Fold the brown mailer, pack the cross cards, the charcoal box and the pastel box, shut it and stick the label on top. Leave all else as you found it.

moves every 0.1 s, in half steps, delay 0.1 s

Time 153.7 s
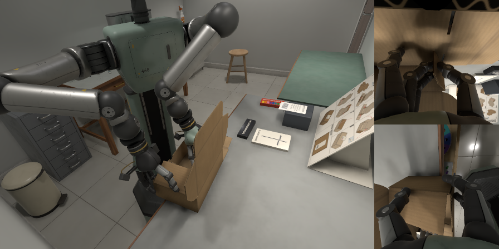C535 R466635359529594483418534547115t500436643i523520647m500569647r477544646e376547364 L508643397543589484547493588000t500509641i523429648m500493645r477502644e526527427

R515488512506464515500
R516492516508460517500
R513500512506462517500
R511508507506464519500
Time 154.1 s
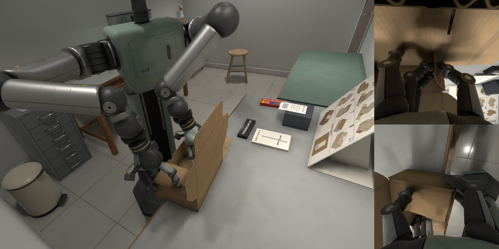C535 R468632359525596491409527531109t500441645i523520647m500569647r477546647e380544363 L508643398543589484547494588000t500509641i523429648m500493645r477502644e526527428

R509514507504464519500t500512500r500502500
R509522507504466521500t500517499r500504499
R507532507503470525500t500518498r500505499e572492490
R506542505499486528500t500520497r500504499e585494492
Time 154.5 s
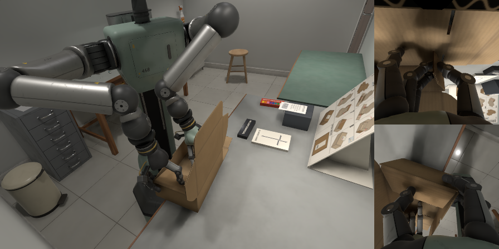C535 R470633360516599498402516508104t500447645i523520647m500569647r477548647e389542362 L508643398543589484547493588000t500509641i523428648m500493645r477502644e526527427

R504544502495502530500t500517498r500501500e595490497
R502534500495518524500t500509500r500498500e580486501
R500520500494528517500t500497503r500497501e558492503 L504518504
R496512500497532510500t500488503e538490504
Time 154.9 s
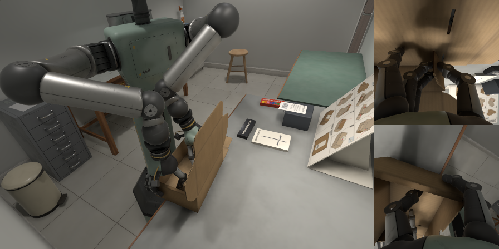C535 R471641360498600496400498507087t500464643i523520647m500569647r477550646e406539361 L508643398543589484547493588000t500508641i523428648m500493645r477502644e526528428

R494510495497534506500t500482501e522490502
R495506493498536502500t500477499e512496501
R495506493498536500500t500474496
R493502493500538500500t500476495
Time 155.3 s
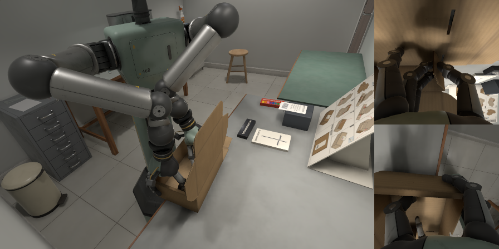C535 R469642360493600495405494530099t500452645i523519646m500569647r477548647e410537361 L508643398543589484547493588000t500509641i523428648m500493645r477502644e525528427

R493498493498538500500t500482496i500504502
R495494493496534498500t500488497i500509502
R499492492494532497500t500494499i500514503
hold
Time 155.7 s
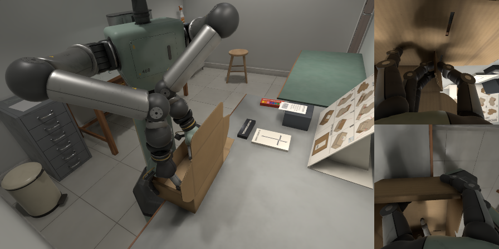C535 R467642360492600499411493546106t500445644i523516646m500569647r477548647e408538361 L508643397543589484548493588000t500509641i523425646m500494645r477500645e525528427

hold
R503496490494520499500
hold
hold
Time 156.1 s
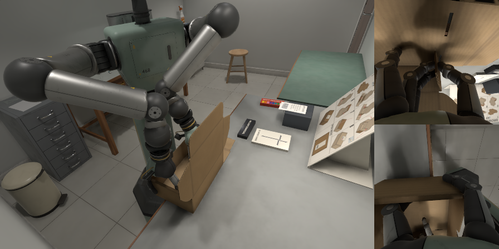C535 R467641360492600499412494548103t500448645i523521647m500569647r477549647e407538361 L508643397543589484548493587000t500509641i523424646m500494645r477499645e525527428

R505504491494516499500
R505514491494512499500
R507516493494508499500
R507518493494502501500t500503500i500494498r500498499 Li500504502
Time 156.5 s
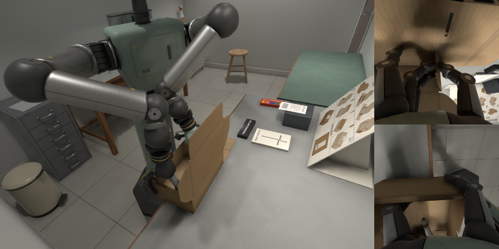C535 R467642360493600499412494547102t500449645i523524648m500569647r477549647e407539361 L508643397543589484548492587000t500509641i523425646m500494645r477499645e525528427

R509518495496498502500t500504501i500488497r500496500
R507512495498496502500t500506501i500485496r500493499 L499518506
R504506498500490502500t500507502r500491500 Li500504501
R504502500500486502500r500488500
